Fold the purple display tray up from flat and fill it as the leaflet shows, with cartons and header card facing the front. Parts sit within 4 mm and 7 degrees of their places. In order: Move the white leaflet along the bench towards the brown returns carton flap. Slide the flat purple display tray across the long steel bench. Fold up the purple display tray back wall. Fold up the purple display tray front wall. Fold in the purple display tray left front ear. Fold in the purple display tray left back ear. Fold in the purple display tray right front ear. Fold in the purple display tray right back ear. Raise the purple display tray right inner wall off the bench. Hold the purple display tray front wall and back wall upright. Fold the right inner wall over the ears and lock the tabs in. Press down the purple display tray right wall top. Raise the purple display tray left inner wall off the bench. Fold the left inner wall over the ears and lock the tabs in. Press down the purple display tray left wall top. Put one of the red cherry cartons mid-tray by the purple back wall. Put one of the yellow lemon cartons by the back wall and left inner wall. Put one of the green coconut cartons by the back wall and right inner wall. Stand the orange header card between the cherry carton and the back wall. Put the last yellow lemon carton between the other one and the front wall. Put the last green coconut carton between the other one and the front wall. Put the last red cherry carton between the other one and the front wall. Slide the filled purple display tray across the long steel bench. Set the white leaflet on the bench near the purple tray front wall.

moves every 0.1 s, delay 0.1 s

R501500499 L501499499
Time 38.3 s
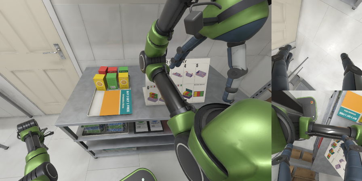C544 R538537300500600500453500588126t500425646i512574647m488574647e519556356 L327701322464588532538545419126t500575645i512426647m488426647e402639258 E472544

R501499499 L501498499
R501496499e499499500 L501496499e499495501
R501492499e499494500 L500492499e499491501
R501487499e499489500 L500487499e499485501
R501483499e499485500 L500482499e499481501
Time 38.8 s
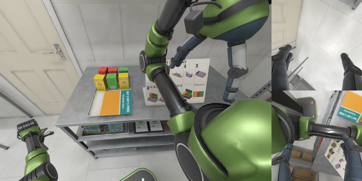C544 R538537300500600500453500588126t500425646i512574647m488574647e519557356 L327701322464588532538545419126t500575645i512426647m488426647e402639258 E472544

R501478499e499480500 L501477500e499476501
R501474499e499476500 L501472500e499473501
R501469499e499472500 L501468500e499471501
R501466499e499469499 L500466499e499471501
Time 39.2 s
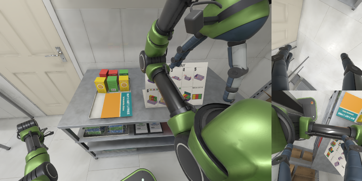C544 R538537300500600500453500588126t500425646i512574647m488574647e519557356 L327700322464588532538545419126t500575645i512426647m488426647e402640258 E472544

R501467499e499469499 L500467499e499471501
R501470498e499472499 L500469499e499471501
R501472498e498474500 L501471499e499471501
R501472499e498474500 L501471500e499470501
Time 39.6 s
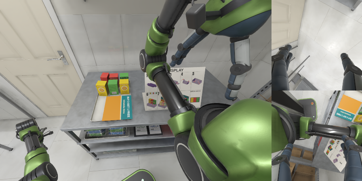C544 R539535300500600500453500588126t500425646i512574647m488574647e520556355 L327699322465588532538545419126t500575645i512426647m488426647e402640258 E472544

R501472499e499474500 L501471499e499470501
R501471499e499473500 L501470499e499470501
R501472499e499474500 L500471499e499470501
R501471499e499473500 L500470499e499470501
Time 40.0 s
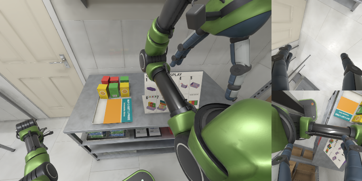C544 R539536300500600500453500588126t500425646i512574647m488574647e520556355 L327699322465588532538545419126t500575645i512426647m488426647e402640258 E472544

R501472499e498474500 L500471500e499470502
R501472499e498474500 L501471500e499471502
R501473499e498475500 L501472500e499471501
R501473499e499475500 L501473499e499471501
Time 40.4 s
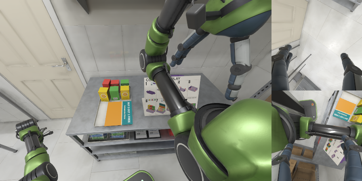C544 R539535300500600500453500588126t500425646i512574647m488574647e520556355 L327699322464588532538545419126t500575645i512426647m488426647e402640258 E472544

R501471499e499474500 L501471499e499471501
R501473499e499475500 L501472499e499471501
R501471499e499474500 L501470499e499471501
R501472498e498474500 L501471499e499470501
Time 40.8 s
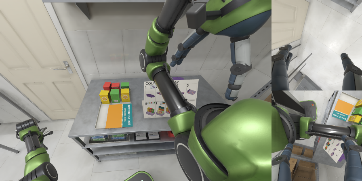C544 R539535300500600500453500588126t500425646i512574647m488574647e520556355 L327699322464588532538545419126t500575645i512426647m488426647e402640258 E472544

R501472498e498474500 L500471499e499469501
R501471498e498473500 L500471499e499469501
R501472499e499474500 L500471499e499469502
R501471499e499473500 L501470499e499470502
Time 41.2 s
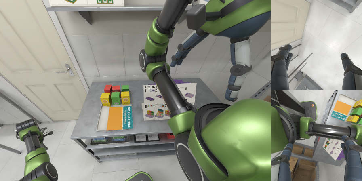C544 R539536300500600500453500588126t500425646i512574647m488574647e520556355 L327699322464588532538545419126t500575645i512426647m488426647e402640258 E472544

R501472499e499475500 L501471499e499470502
R501472499e499474500 L501471499e499470502
R501471499e499474500 L501471499e499470502
R501471499e499474500 L501471499e499470502
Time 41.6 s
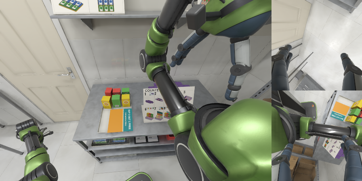C544 R539536300500600500453500588126t500425646i512574647m488574647e520556355 L327699322464588532538545419126t500575645i512426647m488426647e402640258 E472544

R501472499e499474500 L501471499e499470502
R501471499e498474500 L501470499e499470502
R501471499e498474500 L501470499e499470502
R501471499e498474500 L501471499e499470502
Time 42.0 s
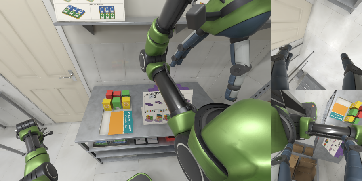C544 R539536300500600500453500588126t500425646i512574647m488574647e520556355 L327699322464588532538545419126t500575645i512426647m488426647e402640258 E472544

R501472498e499474500 L500471499e499470502
R501473498e499475500 L500472499e498470502
R501473498e499475500 L500471499e498470502
R501474499e499476500 L501473499e499470502
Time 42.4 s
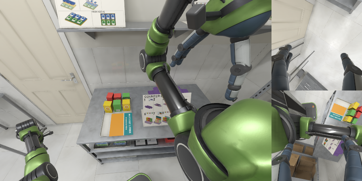C544 R538536300500600500453500588126t500425646i512574647m488574647e520556355 L327699322464588532538545419126t500575645i512426647m488426647e402640258 E472544

R501476499e499478501 L501475500e499470502
R501480499e499482501 L501480500e499472502
R501484499e499487501 L501484499e499478502
R501489499 L501489499e499485502
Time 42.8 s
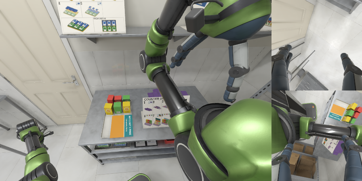C544 R538537300500600500453500588126t500425646i512574647m488574647e520556355 L327700322464588532538545419126t500575645i512426647m488426647e402640258 E472544

hold
hold
hold
R495496507488496501500t500501500i500499500m500499500 L492486487505497505500
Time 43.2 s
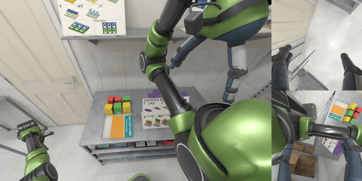C544 R538537300500600500453500588126t500425646i512574647m488574647e519556355 L327701322464588532538545419126t500575645i512426647m488426647e402639258 E472544

R488494518475492502500t500510500i500490500m500490500 L483476474509495510500
R480496532459489503500t500512500i500488500m500488500 L476468464511492512500
R476501543450489504500t500511499i500489499m500489499 L476467464510493512500
R474507548445490504500t500510499i500490499m500490499 L482476474507494508500
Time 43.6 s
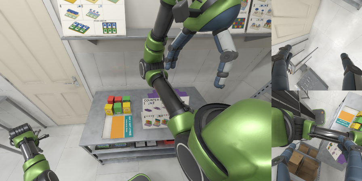C544 R534536306500596472446523581110t500435646i512563647m488563647e520566357 L322694315455581537538555426126t500575645i512426647m488426647e405644252 E472544

R475511548443493504500t500511500i500489500m500489500 L490486485
R477511544442496503500t500512500i500488500m500488500
R480509540441499502500t500512500i500488500m500488500
R481509539441502501500t500512500i500488500m500488500
